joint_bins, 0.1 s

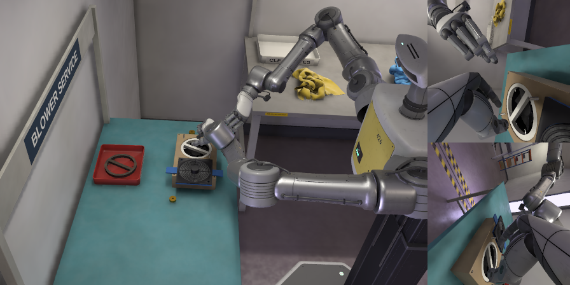R joints 34 98 -61 133 81 -9 -57, 529 -349 133, 64 2 -77, 2 100 4, 32, tips 13 17 134, 16 85 135, 7 47 80, -11 44 71. L joints 85 11 -98 80 39 -16 2, 640 -292 110, 60 -27 -75, 37 93 -4, 16, tips 15 -28 134, 17 -72 135, 7 -48 72, -11 -44 65. Torso joints 777. Base. Camera 637 936 1162, -4 -76 -65, -100 0 6

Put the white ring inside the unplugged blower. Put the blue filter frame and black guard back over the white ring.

116 119 142 131 101 118 152 80 128 128 128 128 128 128 128 128 128 128 128 128 127 133 130 134 121 120 137 73 128 131 128 128 125 128 128 127 130 128 128 129 127 128 128 128
